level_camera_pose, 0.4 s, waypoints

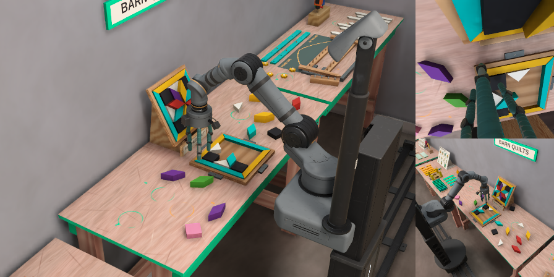R -34 1309 1877, -1 100 0, -1 0 100, 71. Base. Camera 1377, 0 55 83, 100 0 0
R491827719499600500499500600071 B500500500

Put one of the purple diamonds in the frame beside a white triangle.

R468828698500600500489500599057
